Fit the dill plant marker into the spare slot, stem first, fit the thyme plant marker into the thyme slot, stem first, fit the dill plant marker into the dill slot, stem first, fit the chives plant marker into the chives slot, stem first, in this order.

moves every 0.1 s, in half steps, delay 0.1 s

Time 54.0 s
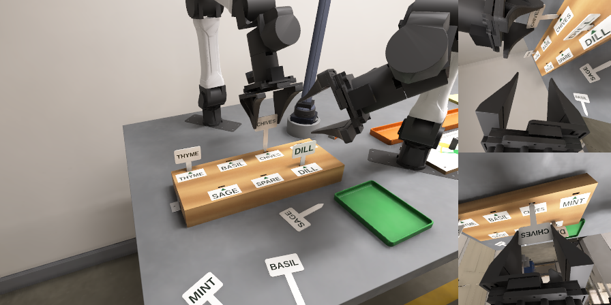C532 R521576396516591461593500537059 L533557365422553534540583461059

hold
R501506497
R497504503
R498504501
R500504496
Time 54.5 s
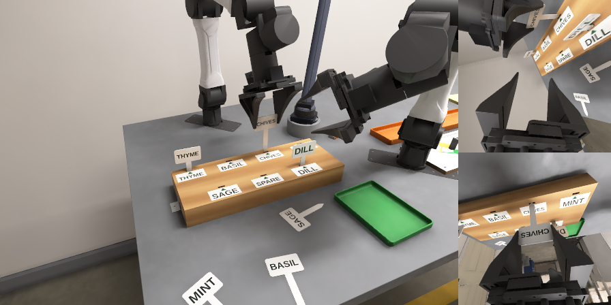C532 R521575396517590460593499537059 L533557365422553534540583461059

R501504491
R504506488
R504510490
R504512494
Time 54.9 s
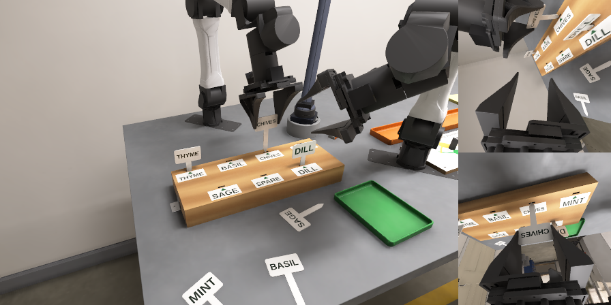C532 R521576395516590460593499537059 L533557365422553534540583461059

R503508497
hold
R503502497
hold
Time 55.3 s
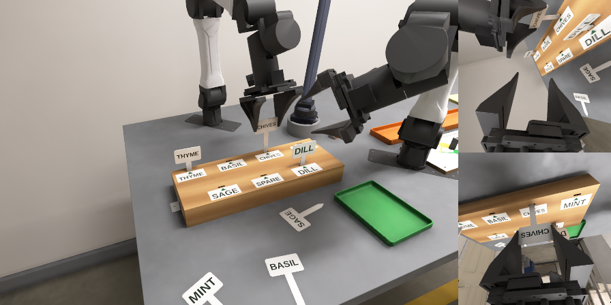C532 R522577395516591461593499537059 L533557365422553534540583461059

hold
R504504494495502498500
R505508491490502498500
R505520491
R505530491
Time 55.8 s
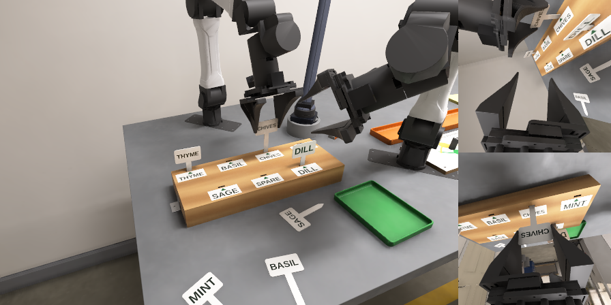C532 R522578396516590460593500537059 L533557365422553534540583461059

R501538493495502498500
R500538494496502500500
R498534496498502501500
R497528499
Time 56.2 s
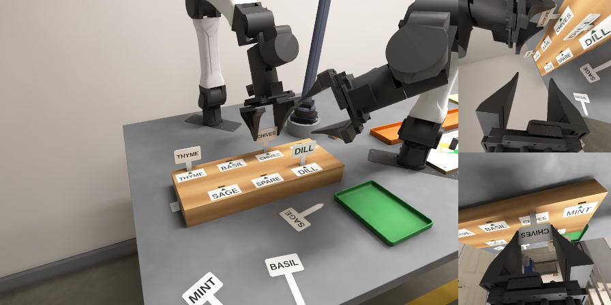C532 R522584396516590459593500537059 L533557365422553534540583461059

hold
R497514499
R497512499501502502500
hold
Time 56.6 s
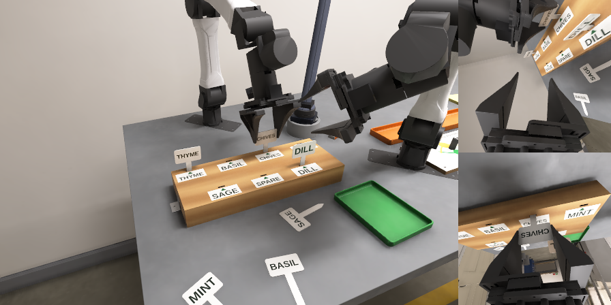C532 R522586396517589458593500537059 L533557365422553534540583461059

hold
R497510503503502503500
R495506509503502503510
R490500517507502506506
R485488526509502505506
R480468534509502507500
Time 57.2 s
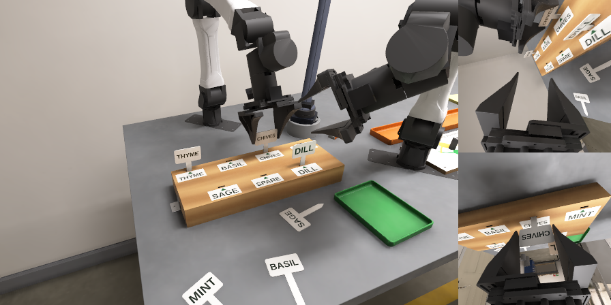C532 R521586397516590459593500537065 L533557365422553534540583461059

R476448540509502507500
R475426545
R475410545
R481398538504502505500
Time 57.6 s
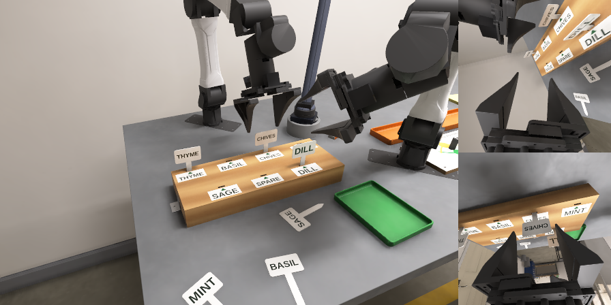C532 R520577400516590460593500537075 L533557365422553534540583461059

R488396529503502501500
R491412521501502502500
R493434514501504502500
R493462514
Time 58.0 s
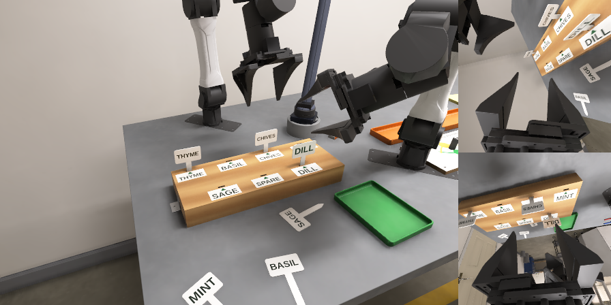C532 R520561401518589457593500537075 L533557365422553534540583461059

hold
hold
R492502508503502503500
hold
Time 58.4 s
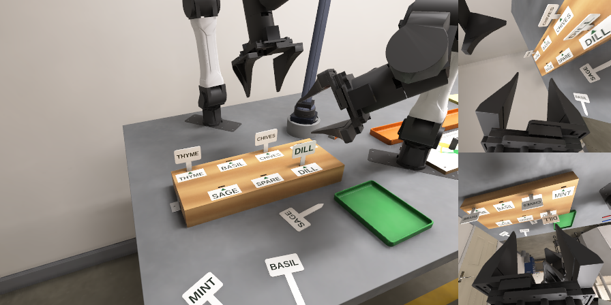C532 R520558402517589458593500537075 L533557365422553534540583461059

hold
hold
hold
hold
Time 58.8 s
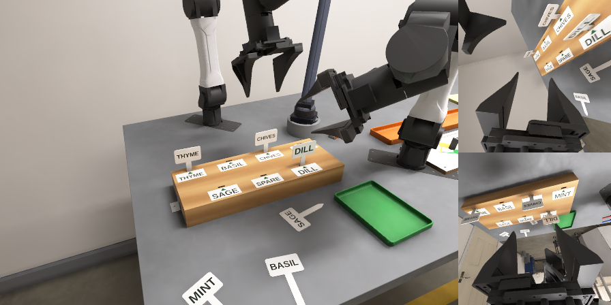C532 R519558403516589458593500537075 L533557365422553534540583461059

hold
hold
hold
hold
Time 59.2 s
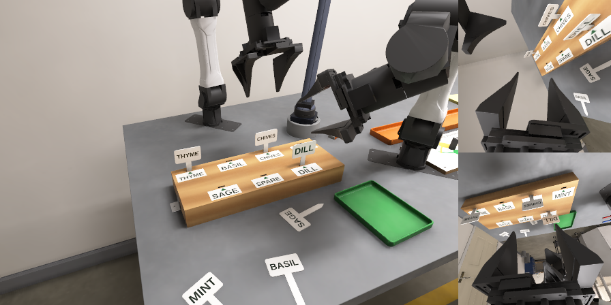C532 R519558403516589458593500537075 L533557365422553534540583461059

done
